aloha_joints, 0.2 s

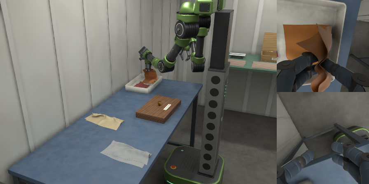R joints 64 -3 135 28 -102 147, 278 -510 1043, -1 0 -100, -95 30 1, 30, tips 0 -24 146, 12 23 147, -12 23 147. L joints -37 31 72 43 -69 124, 539 -241 976, 1 -25 -97, 2 -97 25, 0, tips 0 5 143, 12 -6 145, -12 -6 145. Torso joints 698. Base. Camera -358 1879 1690, 40 -84 -38, -90 -43 -1
[-0.638, 0.535, 1.260, 0.756, -1.206, 2.168, 0.00, 0.000, 0.005, 0.143, 0.012, -0.006, 0.145, -0.012, -0.006, 0.145, 1.116, -0.046, 2.363, 0.490, -1.776, 2.563, 0.24, 0.000, -0.024, 0.146, 0.012, 0.023, 0.147, -0.012, 0.023, 0.147, 0.698, 0.000, 0.000, 0.000]

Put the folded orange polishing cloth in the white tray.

[-0.575, 0.452, 1.312, 0.900, -1.174, 2.060, 0.00, 0.000, -0.010, 0.135, 0.012, 0.005, 0.140, -0.012, 0.006, 0.139, 1.115, -0.046, 2.363, 0.490, -1.776, 2.563, 0.24, 0.000, -0.024, 0.146, 0.012, 0.023, 0.147, -0.012, 0.023, 0.147, 0.698, 0.000, 0.000, 0.000]
